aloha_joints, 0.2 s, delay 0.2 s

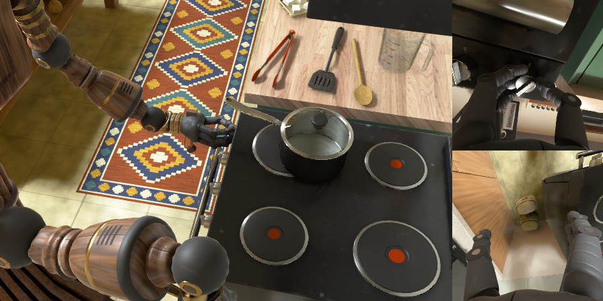R joints 53 0 61 0 -114 -90, 699 -236 1115, 0 0 -100, 0 100 0, 126, tips 0 -75 145, 23 74 147, 0 74 147, -23 74 147. L joints -11 18 62 18 38 -77, 509 439 855, 99 14 0, -14 98 -17, 30, tips 0 21 143, 23 -9 142, 0 -27 147, -23 -14 144. Torso joints 917. Camera 843 -547 1977, -22 62 -76, 94 34 1
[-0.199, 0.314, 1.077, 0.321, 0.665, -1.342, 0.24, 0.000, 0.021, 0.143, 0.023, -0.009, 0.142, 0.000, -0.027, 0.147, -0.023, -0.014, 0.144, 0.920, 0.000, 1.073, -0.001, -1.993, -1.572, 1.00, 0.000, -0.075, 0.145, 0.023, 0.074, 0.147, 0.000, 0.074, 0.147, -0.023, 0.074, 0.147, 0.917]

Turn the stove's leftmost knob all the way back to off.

[-0.204, 0.309, 1.086, 0.333, 0.668, -0.816, 0.12, 0.000, -0.003, 0.133, 0.023, -0.008, 0.142, 0.000, -0.004, 0.140, -0.023, -0.008, 0.141, 0.916, 0.001, 1.081, 0.001, -1.996, -1.572, 1.00, 0.000, -0.075, 0.145, 0.023, 0.074, 0.147, 0.000, 0.074, 0.147, -0.023, 0.074, 0.147, 0.917]
